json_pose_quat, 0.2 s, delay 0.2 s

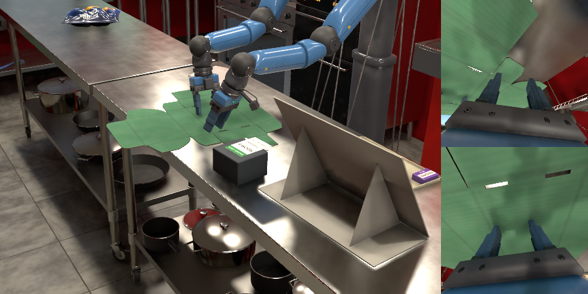R 629 -38 988, 2 26 -97, -100 8 0, 59. L 726 171 1031, 31 -26 -91, 89 42 18, 54. Base. Camera 1586 1641 1801, -46 -77 -44, -86 52 0
{"right": {"position": [0.629, -0.038, 0.988], "rotation": [0.097, -0.672, 0.729, 0.088], "gripper": 0.059}, "left": {"position": [0.726, 0.171, 1.031], "rotation": [0.205, 0.536, 0.819, -0.026], "gripper": 0.054}, "base": [0.000, 0.000, 0.000]}

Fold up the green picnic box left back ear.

{"right": {"position": [0.626, -0.037, 0.970], "rotation": [0.095, -0.673, 0.728, 0.090], "gripper": 0.060}, "left": {"position": [0.741, 0.171, 1.021], "rotation": [0.192, 0.294, 0.936, -0.035]}}
